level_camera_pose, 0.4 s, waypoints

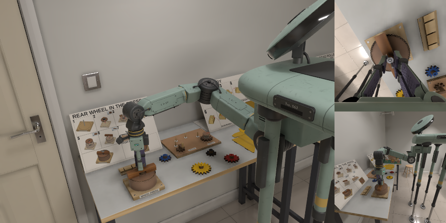R -167 634 969, -1 100 -1, -5 1 100, 17. Base. Camera 743, -3 38 92, 100 8 0
R458659492499600499495501600017 B500500500

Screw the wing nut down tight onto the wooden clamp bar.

R459659492500600500497500600042
